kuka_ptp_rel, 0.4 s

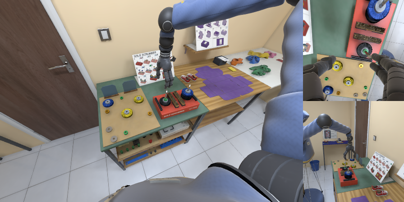R joints 123 38 -122 112 -71 19 -36, 718 -227 1001, 0 0 -100, -96 -27 0, 101, tips 0 -63 176, 15 61 178, -15 61 178. Torso joints 637. Head -12 47. Camera 134 -23 1452, 67 -14 -73, -21 -98 0

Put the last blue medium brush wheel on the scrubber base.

PTP_REL {A1 -3.22, A2 -9.14, A3 2.82, A4 -3.69, A5 1.67, A6 0.21, A7 -0.02}
GRIP(101.6)
SET_torso({t1 0.8})
